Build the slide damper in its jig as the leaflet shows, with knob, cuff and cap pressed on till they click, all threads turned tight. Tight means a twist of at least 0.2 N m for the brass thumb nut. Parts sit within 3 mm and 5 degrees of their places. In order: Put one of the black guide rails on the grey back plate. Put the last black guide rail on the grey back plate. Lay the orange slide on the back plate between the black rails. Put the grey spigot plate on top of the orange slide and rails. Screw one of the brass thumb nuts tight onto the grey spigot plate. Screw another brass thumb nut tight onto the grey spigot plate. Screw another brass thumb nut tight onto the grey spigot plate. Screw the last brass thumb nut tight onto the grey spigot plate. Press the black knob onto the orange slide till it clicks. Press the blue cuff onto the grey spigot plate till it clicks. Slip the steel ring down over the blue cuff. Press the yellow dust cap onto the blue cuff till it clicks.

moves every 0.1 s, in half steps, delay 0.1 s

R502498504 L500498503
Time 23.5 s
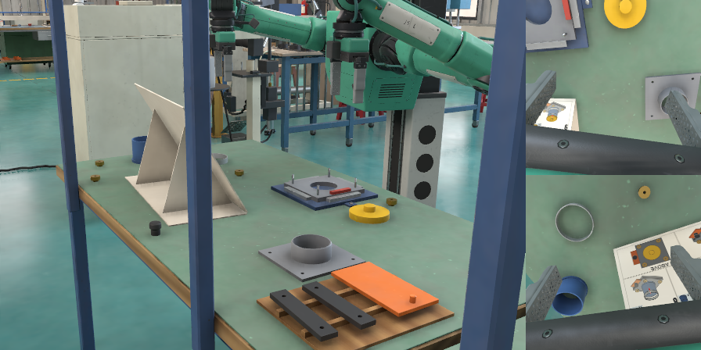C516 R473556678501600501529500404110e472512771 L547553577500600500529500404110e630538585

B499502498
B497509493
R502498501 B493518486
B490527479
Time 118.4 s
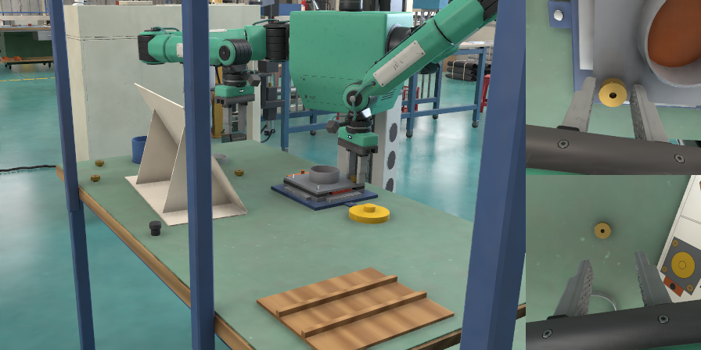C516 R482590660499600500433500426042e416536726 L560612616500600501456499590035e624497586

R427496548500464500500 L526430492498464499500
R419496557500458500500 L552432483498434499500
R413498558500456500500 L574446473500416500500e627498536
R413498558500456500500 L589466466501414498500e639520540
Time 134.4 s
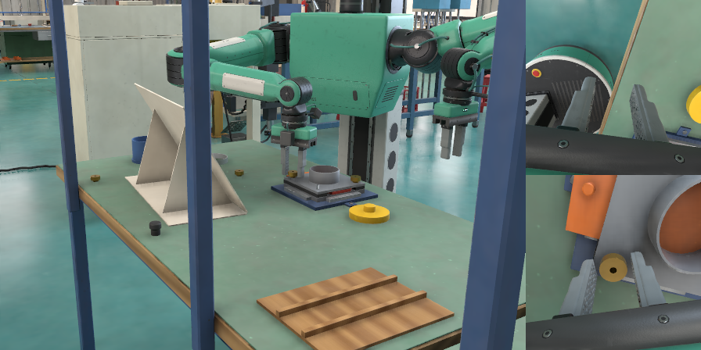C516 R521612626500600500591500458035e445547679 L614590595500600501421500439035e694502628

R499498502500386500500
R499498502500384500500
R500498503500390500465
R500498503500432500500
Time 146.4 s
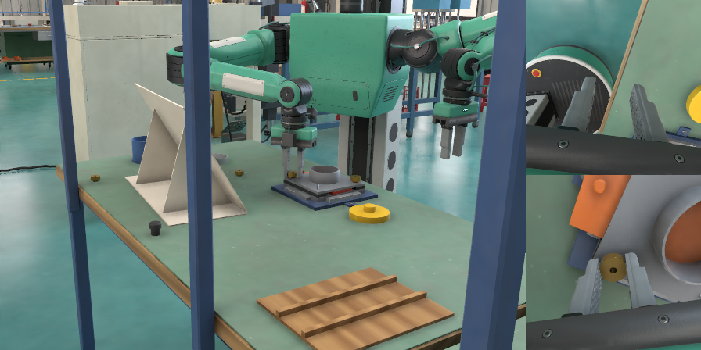C516 R521612626500600500592500460024e445546679 L614591595500600501421500439035e694502628

R500498503500620500500
R500498503500618500500
R500498503500618500500
R500498503500618500500
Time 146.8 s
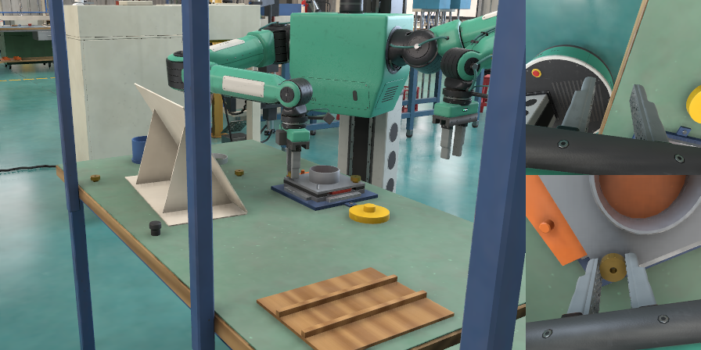C516 R521612626500600501517501402024e445550680 L614590595500600501421500439035e694502628

R500498503500620500500
R500498503500620500500
R500498503500620500500
R500498503500618500500
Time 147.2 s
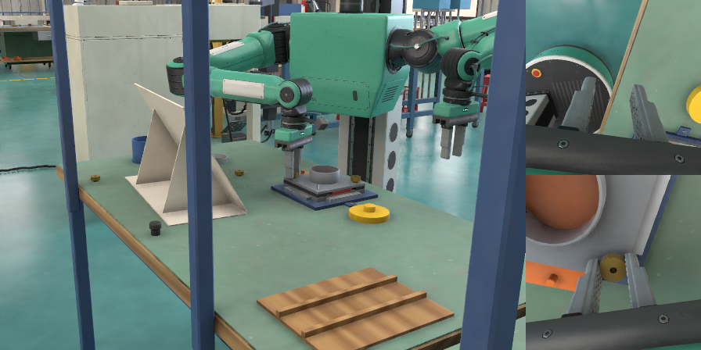C516 R521612626500600501435501424024e445554680 L614590595500600501421500439035e694502628

R500498503500618500500
R500498503500618500500
R500498503500618500500
R500498503500620500500
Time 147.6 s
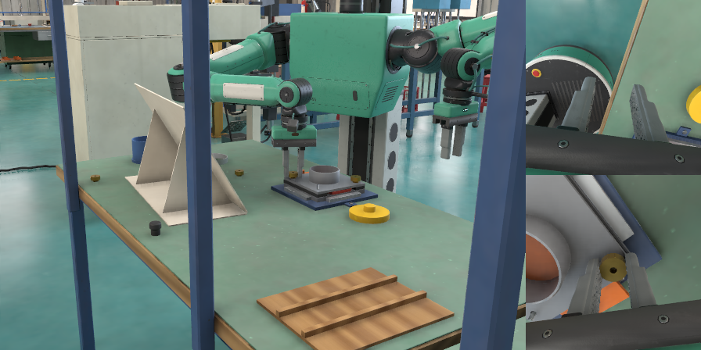C516 R521612626500600501400500501024e446558681 L614591595500600501421500439035e694502628

R500498503500620500500
R500498503500620500500e508534506
R500498503500618500500
R500498503500618500500
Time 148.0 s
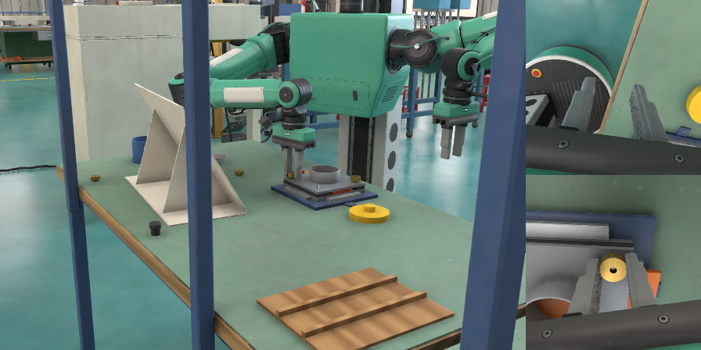C516 R521612626500600501438500578024e447565683 L614591595500600501421500439035e694502628

R500498503500618500500
R500498503500618500500
R500498503500612500500
R500498503500570500500
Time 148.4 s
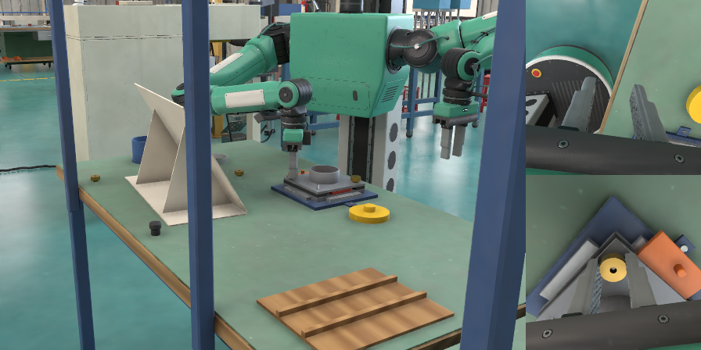C516 R521612626500600500520500598024e449572684 L614591595500600501421500439035e694502628

R500498503500526500500
hold
hold
R500498503500452500511
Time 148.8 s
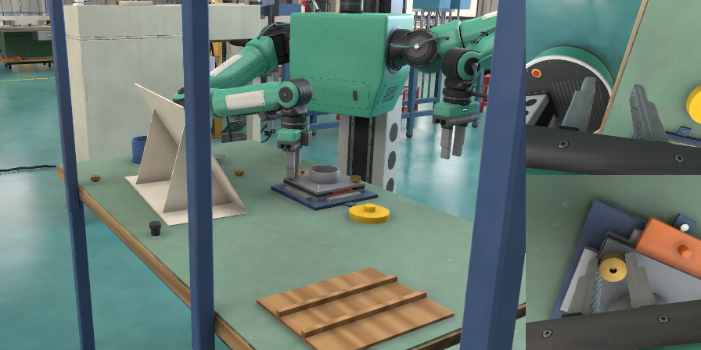C516 R521612626500600500540500592024e450574685 L614590595500600501421500439035e694502628

R500498503500402500500
R498498503500382500500
R498498503500382500500
R499498502500382500500
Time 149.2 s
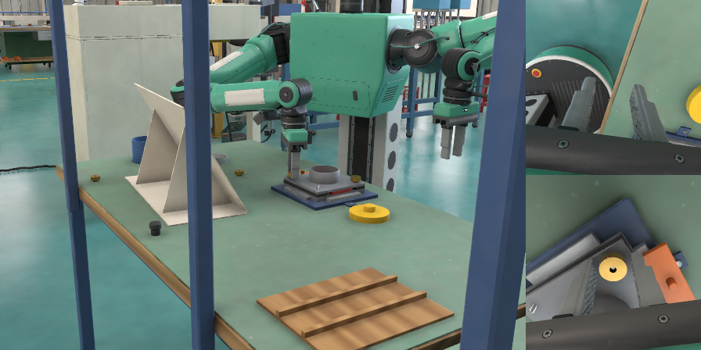C516 R521612626500600501474499596035e448569684 L614591595500600501421500439035e694502628

R500498503500380500500
R500498503500382500500
R500498503500382500500
R499498502498382499500
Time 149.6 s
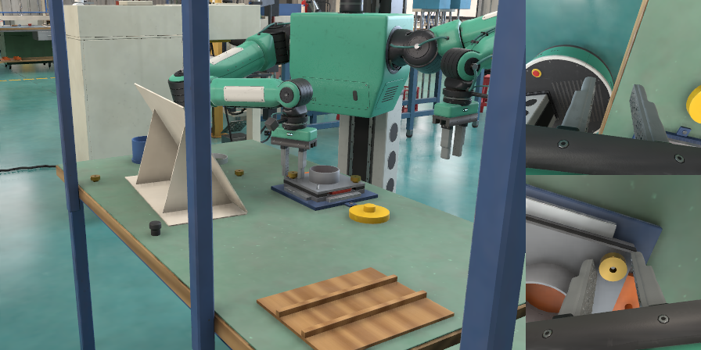C516 R521612627500600501409500541035e447563682 L614591595500600501421500439035e694502628

R500498503500382500500
R500498503500382500500
R499498502500380500500
R499498502500382500500
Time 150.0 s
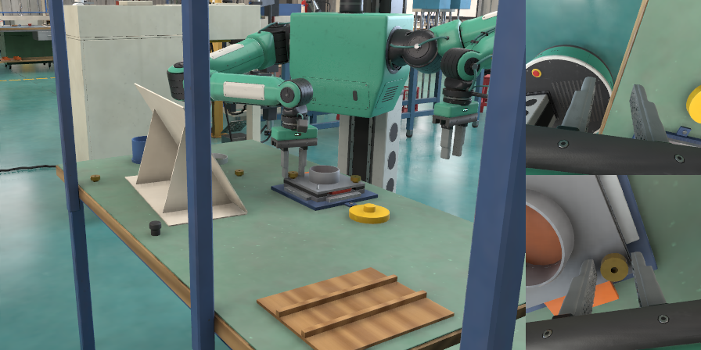C516 R521613626500600501410500456035e446557681 L614591595500600501421500439035e694502628

R500498503500382500500
R500498503500380500500
R500498503500382500500
R499498502500382500500
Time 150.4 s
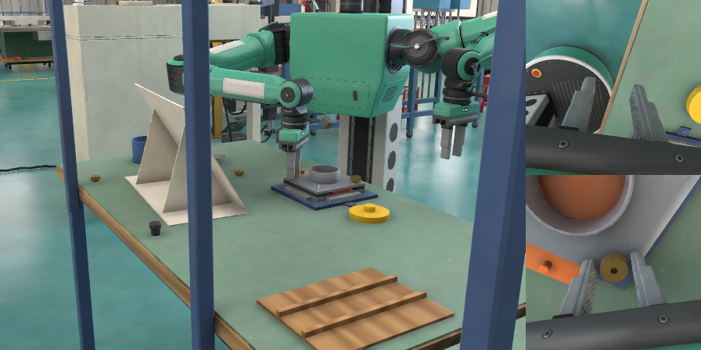C516 R521613627499600501477500403035e445552680 L614591595500600501421500439035e694502628

R499498502501382498500
R499498502501380498500
R499498502500382500500
R500498503500382500500
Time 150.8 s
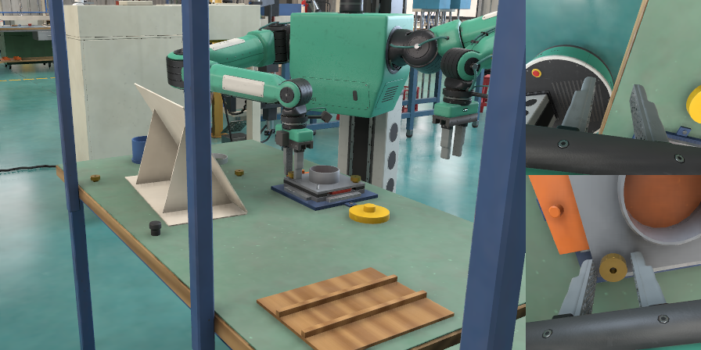C516 R521612626500600501560501420035e445548680 L614590595500600501421500439035e694502628

R500498503500380500500
R500498503498382499500
R500498503498390499465
R499498502500432500500
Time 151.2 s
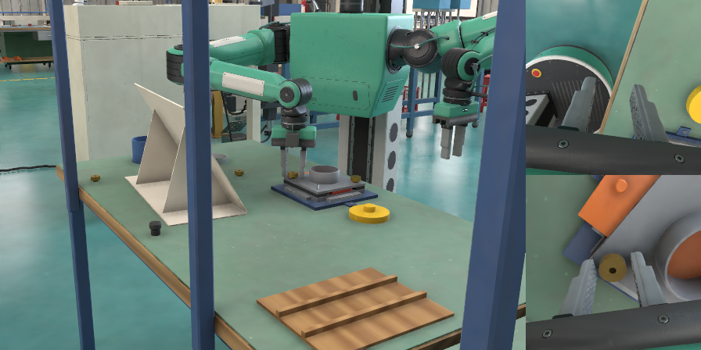C516 R521612626501600500600499494035e445545679 L614591595500600501421500439035e694502628

R499498502500484500500
R500498503500544500500
R500498503500588500500
R500498503500608500500
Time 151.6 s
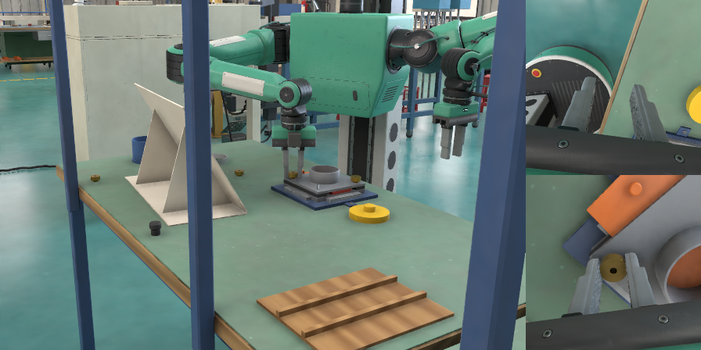C516 R521612626500600500600500491024e445545679 L614591595500600501421500439035e694502628

R500498503500612500500
R500498503500612500500
R500498503500612500500
R500498503500612500500
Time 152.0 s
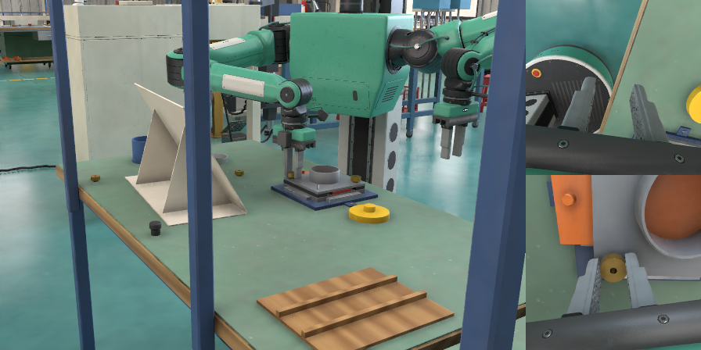C516 R521613626500600500561500421024e445548680 L614591595500600501421500439035e694502628

R500498503500614500500
R500498503500614500500
R499498504500612500500
R499498504500612500500
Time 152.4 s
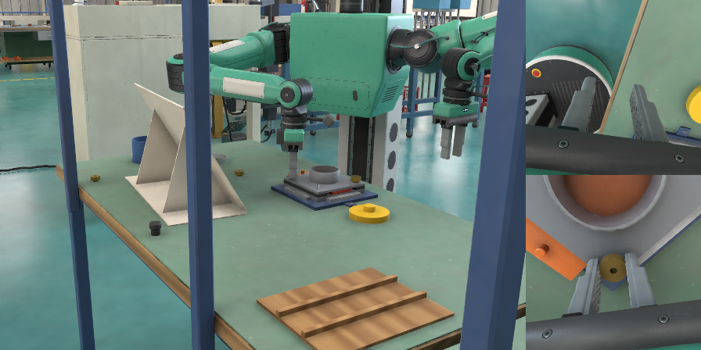C516 R521613626500600500482500402024e445551680 L614591595500600501421500439035e694502628

R500498503500612500500
R500498503500614500500
R500498503500612500500
R500498503498610499500
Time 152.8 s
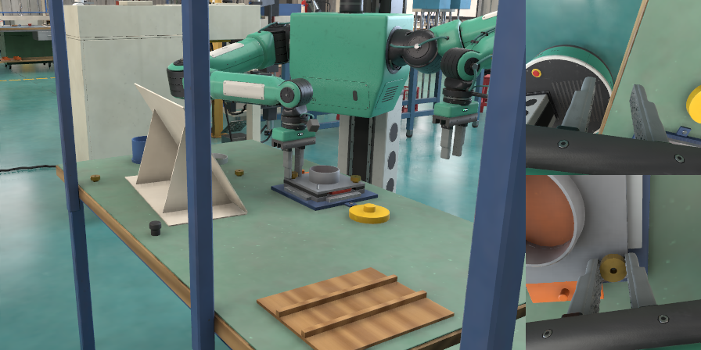C516 R521613626500600501415500447024e446556681 L614590595500600501421500439035e694502628

R500498503498612499500
R500498503500612500500
R500498503500614500500
R500498503500614500500
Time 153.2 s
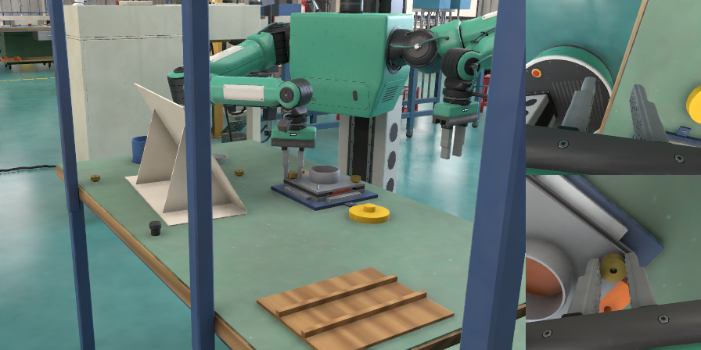C516 R521613626500600501401500516024e446560682 L614591595500600501421500439035e694502628

R500498503498610499500
R500498503498610499500
R500498503500606500500
R500498503500570500500
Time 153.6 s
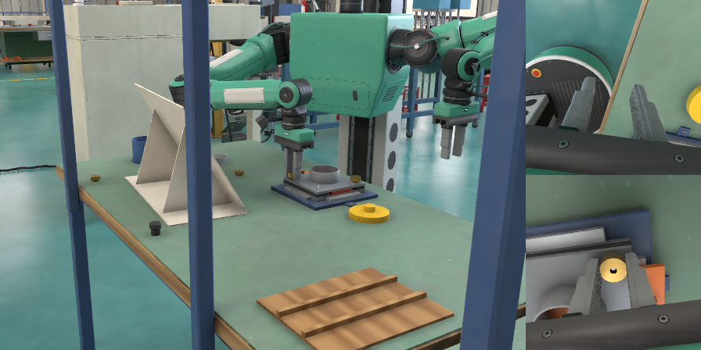C516 R521613626500600500452500588024e447566683 L614590595500600501421500439035e694502628

R500498503
hold
hold
R500498503500504500511
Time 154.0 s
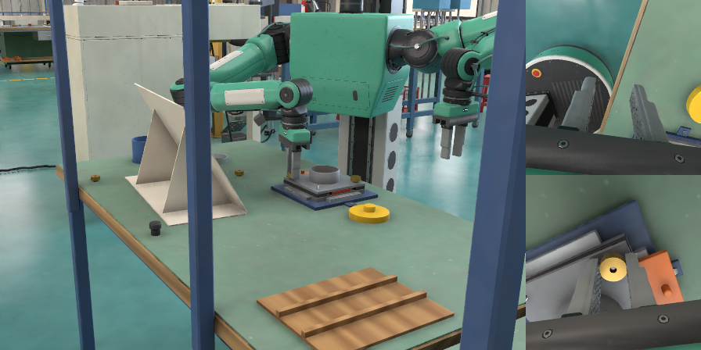C516 R521613626500600501471499596024e448568683 L614591595500600501421500439035e694502628

hold
hold
hold
hold
hold
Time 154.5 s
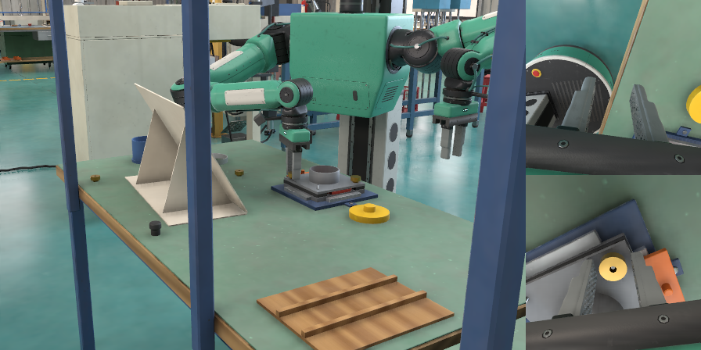C516 R521612626500600501472499596035e448568683 L614591595500600501421500439035e694502628

R498474503498498499500
R494450505498490499500
R480448517500462500500
R465462534499432502500
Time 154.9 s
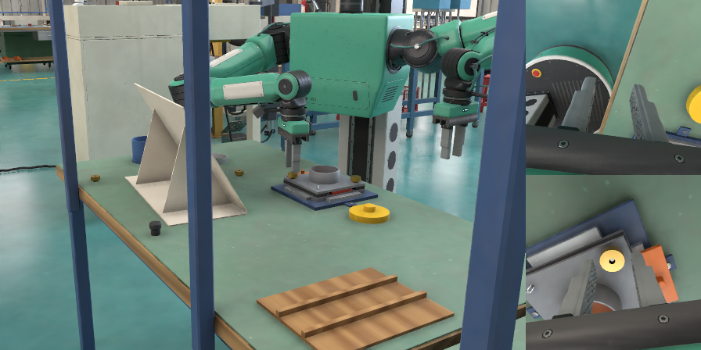C516 R520606627501600500466500594035e447566683 L614591595500600501421500439035e694502628

R453480545500420500500
R447494548500416500517
R445506549500416500500
R445510549502416501500
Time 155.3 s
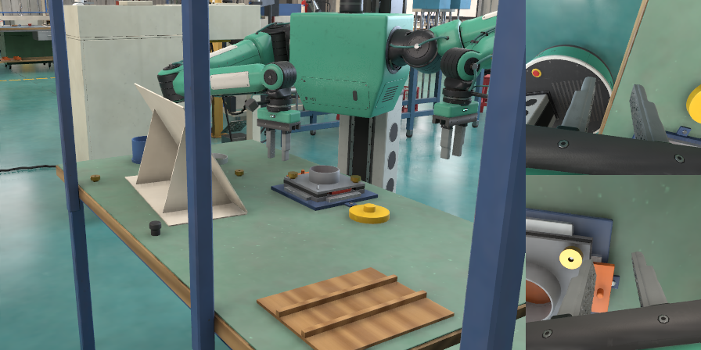C516 R510603636500600500419500558048e438560691 L614590596500600501421500439035e694502628

R445512549502418501500
R443512550500416500500
R443512555500414500500
R445510554500416500500
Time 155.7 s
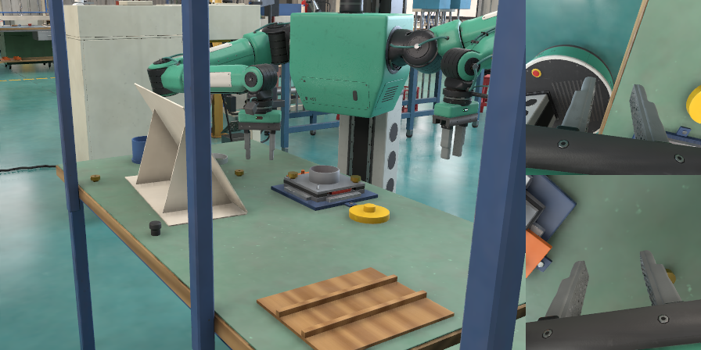C516 R498606646500600500400500500052e428557704 L614591595500600501421500439035e694502628

R450510558500416500500
R455510561500420500500
R464508556500430500500
R473506547502444501500
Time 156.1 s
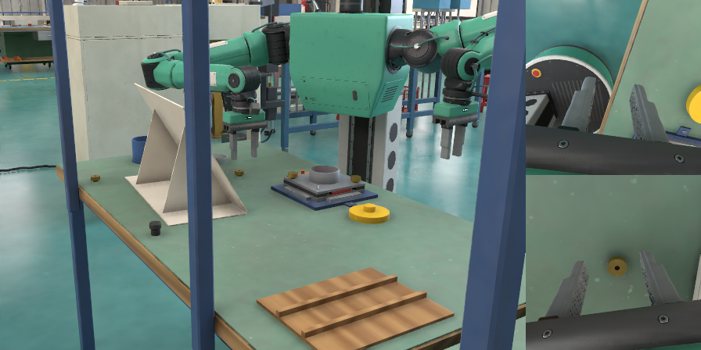C516 R487608658500600500417500444052e420555720 L614590595500600501421500439035e694502628

R484504528502466501500
hold
hold
hold
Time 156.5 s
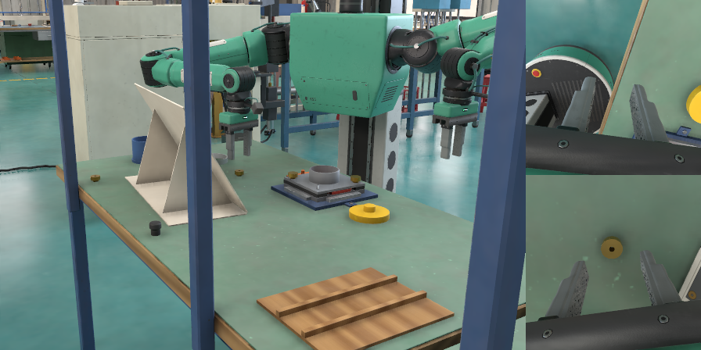C516 R484609662500600501431500428052e418554727 L614590595500600501421500439035e694502628

R502518504
R501536506
R501544506497500500500
R499542504
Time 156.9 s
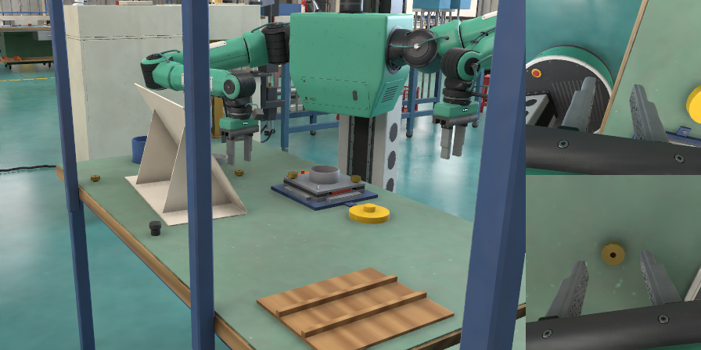C516 R485614663500600501431500428052e418556728 L614590595500600501421500439035e694502628

R499536504e503512502
R500528503
R500516503
hold
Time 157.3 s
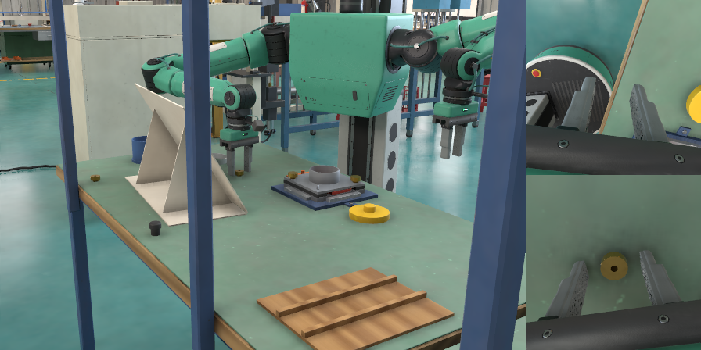C516 R485622663500600500431500428052e419559729 L614590595500600501421500439035e694502628

hold
R499498502500500500460
R499498502500500500460
R499498502500500500460
R500500503500500500475
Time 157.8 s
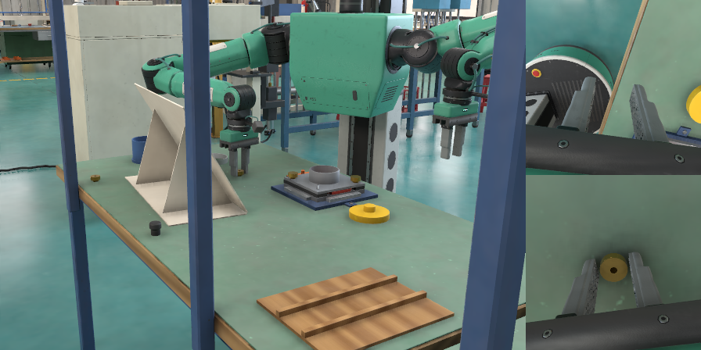C516 R484622663500600500431500428025e419559729 L614590595500600501421500439035e694502628

hold
hold
R508472493500480500500
R517448483500458500500
R535444466500438500500
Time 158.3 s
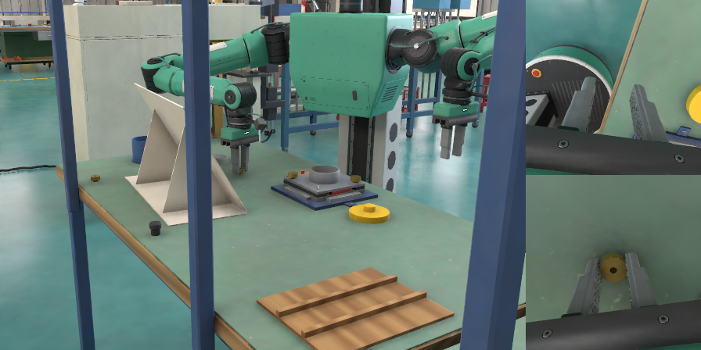C516 R485618662500600500438500421025e419558728 L614590596500600501421500439035e694502628

R550452452500422500500
R558462441500414500500
R560468438500412500500
R563472437500412500500
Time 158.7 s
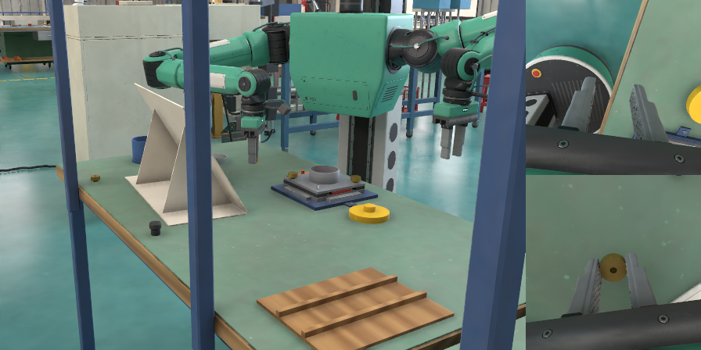C516 R496609651500600500491500400025e423553712 L614591595500600501421500439035e694502628

R563474437500412500500
R564476436500412500500
R566476434498412499500
R565476431498412499500
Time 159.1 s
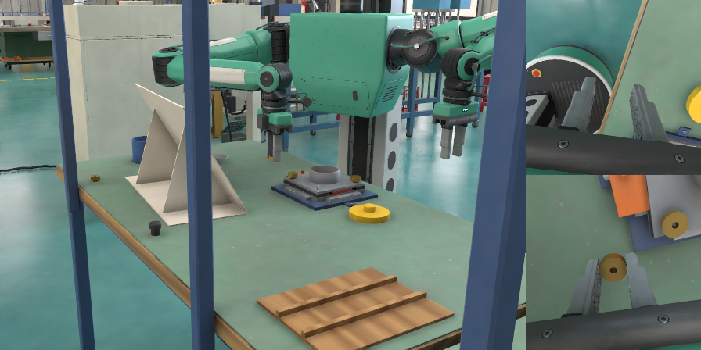C516 R510604637500600501553501416025e433549693 L614591595500600501421500439035e694502628

R562476429498412499500
R560484425499412502500
R556492420497414500500
R554496416498412499500
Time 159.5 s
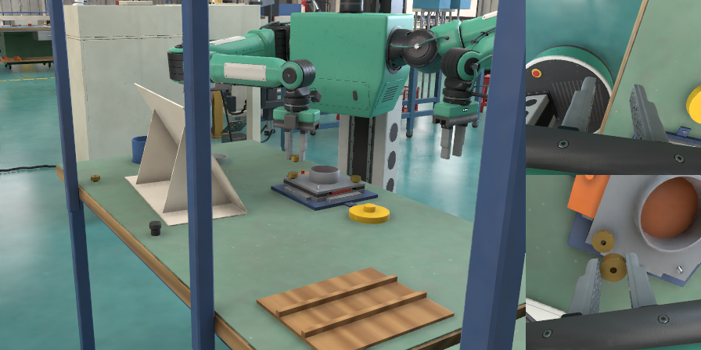C516 R524600621500600501594500465025e447544678 L614590595500600501421500439035e694502628

R550498418500416500500
R542500432499432502500
R531500451497448500500
R515498476497472500500
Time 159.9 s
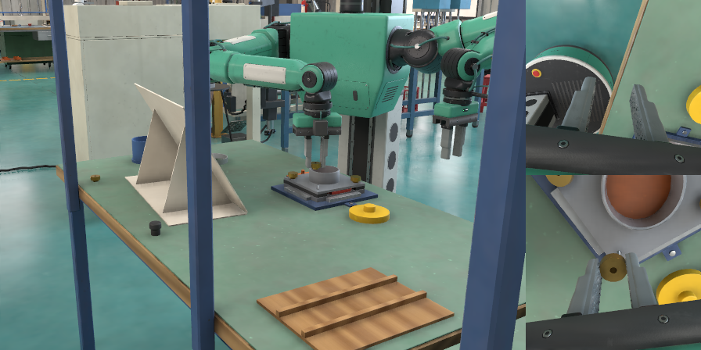C516 R535600605500600501598500520025e462543666 L614591595500600501421500439035e694502628

hold
R499498502
hold
R499502502
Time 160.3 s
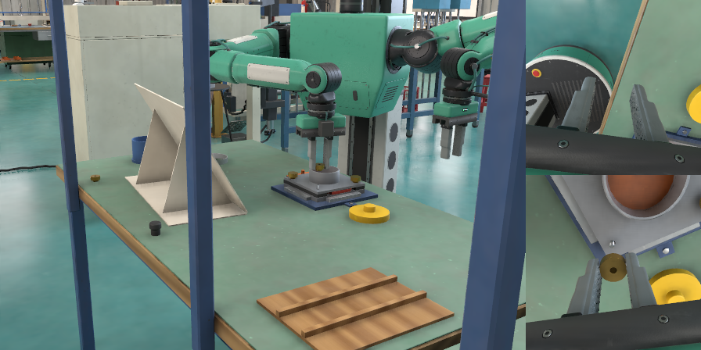C516 R536600602500600500596500528025e465542664 L614590596500600501421500439035e694502628

R498520503
R496540505
R496542505
R499532504
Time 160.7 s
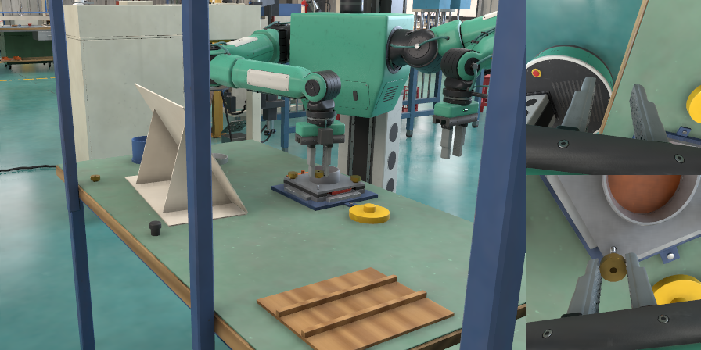C516 R535606603500600500596500528025e465545664 L614591595500600501421500439035e694502628

R500524503
R500520503
R499512504
hold
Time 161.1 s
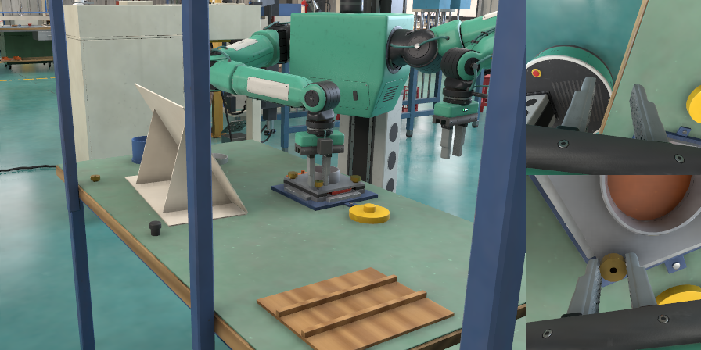C516 R535612603500600500596500527025e466548665 L614590595500600501421500439035e694502628

hold
R499500502500546500500
R499500502500592500500
R499500502498612499500
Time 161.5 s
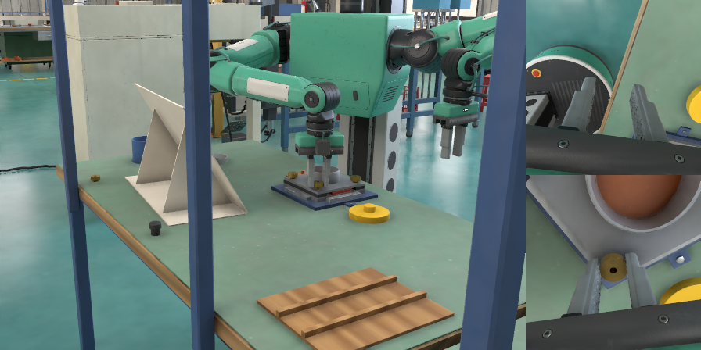C516 R535612603500600500600500505025e466548665 L614590595500600501421500439035e694502628

R499500502498612499500
R499500502498612499500
R499500502498614499500
R499500502498614499500
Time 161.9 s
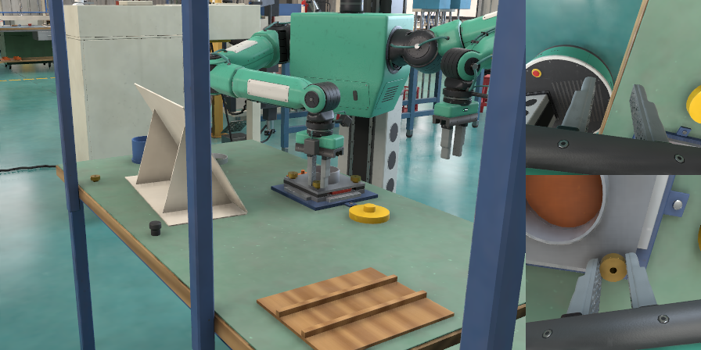C516 R535612603500600500572500431025e466550665 L614591595500600501421500439035e694502628

R499500502498612499500
R499500502497612500500e502522504
R499500502497614500500
R499500502497616500500
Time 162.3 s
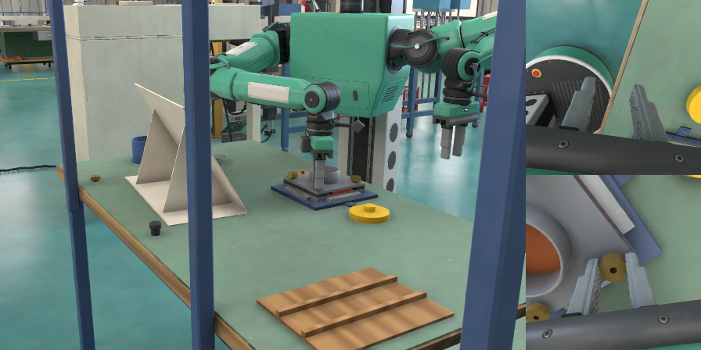C516 R535612603499600501498501400025e466553665 L614591595500600501421500439035e694502628

R499500502497614500500
R499500502497614500500
R499500502497612500500
R499500502497614500500
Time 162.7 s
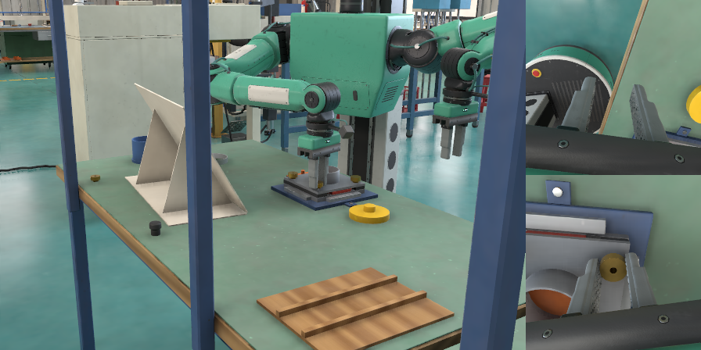C516 R535612603500600501425500434025e467557666 L614590595500600501421500439035e694502628

R499500502497616500500e506528505
R499502502497614500500
R499502502499614502500
R499502502499612502500
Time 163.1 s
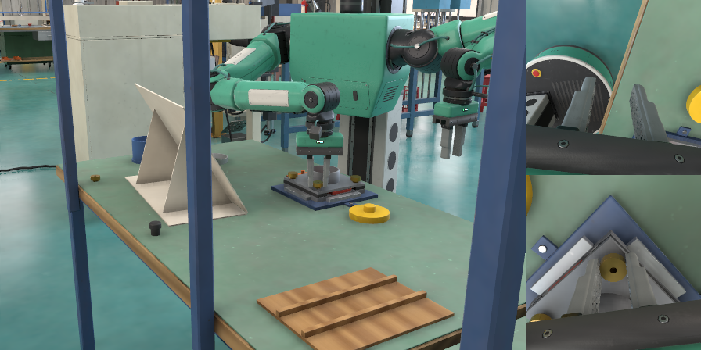C516 R535612603500600501401500512025e468562667 L614590595500600501421500439035e694502628

R499502502499612502500
R498502503499614502500
R498502503499614502500
R498502503499612502500e516534505
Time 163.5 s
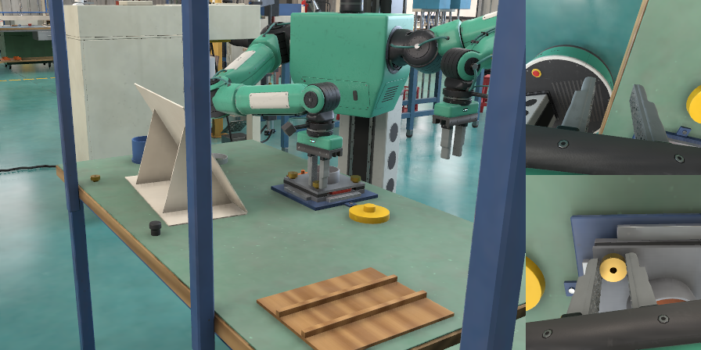C516 R535612603500600500442500581025e469567668 L614591595500600501421500439035e694502628

R499502502500616500500
R499502502500614500500
R499502502500606500500
R499502502500568500500
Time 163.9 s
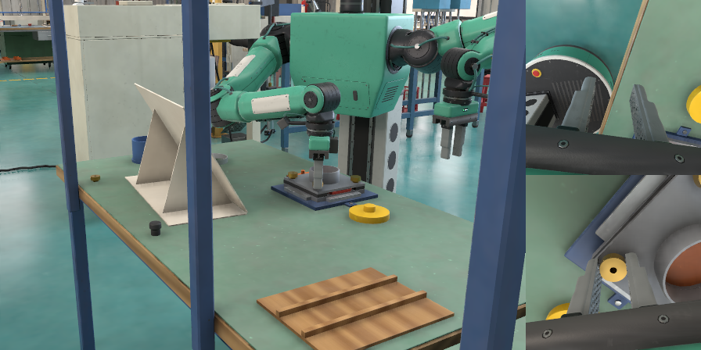C516 R535612603500600501520499598025e472573669 L614590596500600501421500439035e694502628

R498502503500526500500
hold
hold
R498502503500452500510
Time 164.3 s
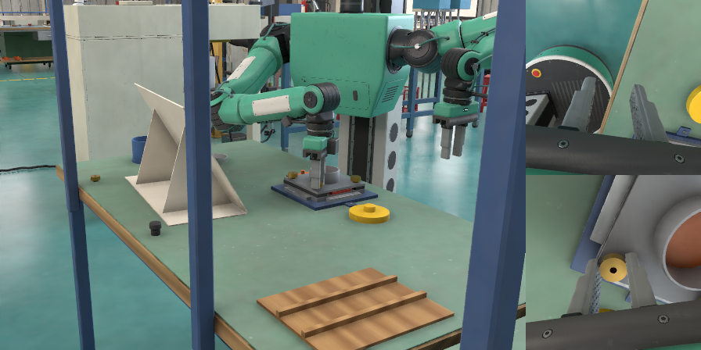C516 R535612603500600501539499592025e473576669 L614591595500600501421500439035e694502628

R499502502500404500500
R499500502500386500500
R500496503500386500500
R500496503500384500500
